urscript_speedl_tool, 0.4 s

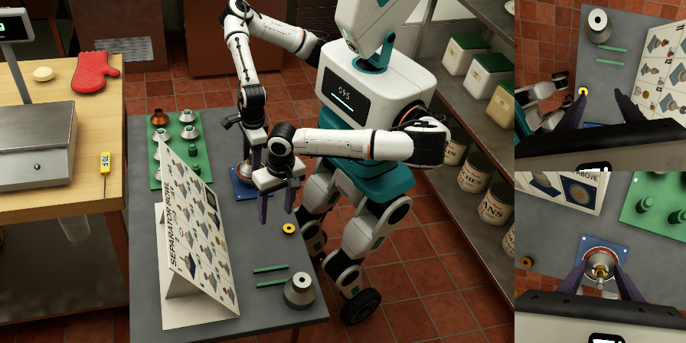R 17 992 1033, 0 100 0, -34 0 94, 66. L 82 933 786, 0 100 0, -88 0 -48, 68. Base. Camera 1953, 3 70 71, 100 -4 0

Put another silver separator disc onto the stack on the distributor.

speedl(in_tool([0.001, 0.000, 0.024, 0.00, 0.00, 0.00]), a=5) # right
rq_move(143) # right
speedl(in_tool([0.000, 0.000, 0.000, 0.00, 0.00, 0.00]), a=5) # left
rq_move(119) # left
set_base([0.000, 0.000, 0.000])
